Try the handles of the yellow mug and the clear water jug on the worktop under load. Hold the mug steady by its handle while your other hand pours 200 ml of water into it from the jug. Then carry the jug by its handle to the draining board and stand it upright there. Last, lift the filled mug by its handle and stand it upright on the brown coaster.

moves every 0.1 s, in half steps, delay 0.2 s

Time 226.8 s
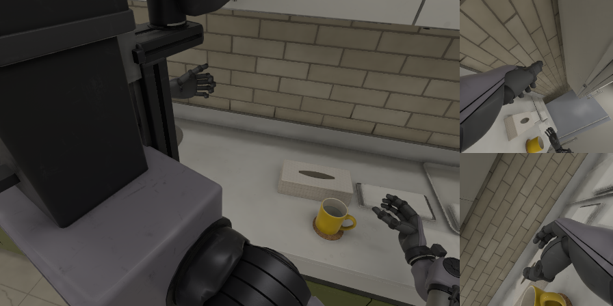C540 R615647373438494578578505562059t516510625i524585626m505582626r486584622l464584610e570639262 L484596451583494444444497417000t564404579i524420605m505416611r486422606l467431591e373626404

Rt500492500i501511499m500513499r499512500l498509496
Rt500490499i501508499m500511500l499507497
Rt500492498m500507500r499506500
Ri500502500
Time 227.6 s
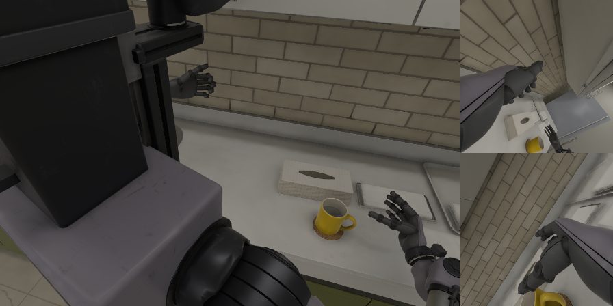C540 R615647373438494578578505562096t515488623i526605625m505606626r484606622l460602603e570639262 L484596451583494444444497417000t564404579i524420605m505416611r486422606l467431591e373626404

hold
hold
hold
hold
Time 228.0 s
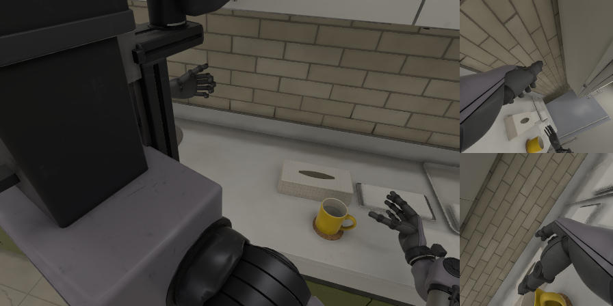C540 R615647373438494578578505562096t515488623i526604625m505606626r484606622l460602603e570639262 L484596451583494444444497417000t564404579i524420605m505416611r486422606l467431591e373626404

hold
hold
hold
hold
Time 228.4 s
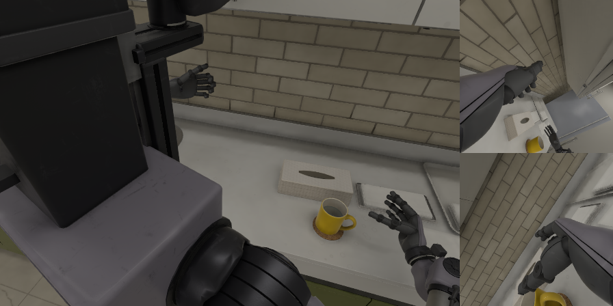C540 R615647373438494578578505562096t515488623i526604625m505606626r484606622l460602603e570639262 L484596451583494444444497417000t564404579i524420605m505416611r486422606l467431591e373626404

hold
hold
hold
hold
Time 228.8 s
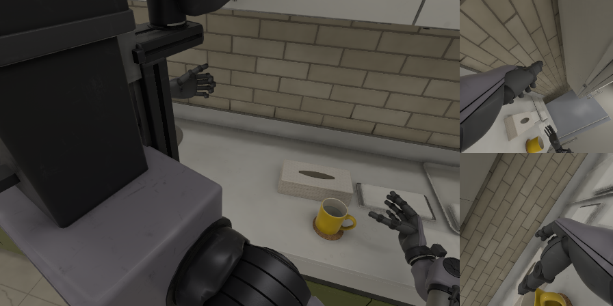C540 R615647373438494578578505562096t515488623i526604625m505606626r484606622l460602603e570639262 L484596451583494444444497417000t564404579i524420605m505416611r486422606l467431591e373626404

done
